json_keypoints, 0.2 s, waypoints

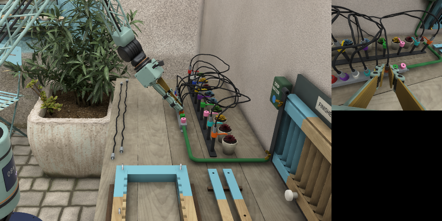R 848 228 71, 67 -25 -70, -34 -94 1, 15. Base. Camera 659 -1165 756, 9 89 -45, 100 -7 5
{"arm": {"points": [767.8, 257.0, 155.4, 853.9, 244.2, 70.9, 842.0, 210.9, 71.2]}, "base": [0.0, 0.0, 0.000]}

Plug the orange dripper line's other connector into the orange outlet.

{"arm": {"points": [767.9, 256.8, 156.3, 856.2, 250.6, 71.8, 839.8, 204.6, 72.1]}, "base": [0.2, 0.0, 0.000]}
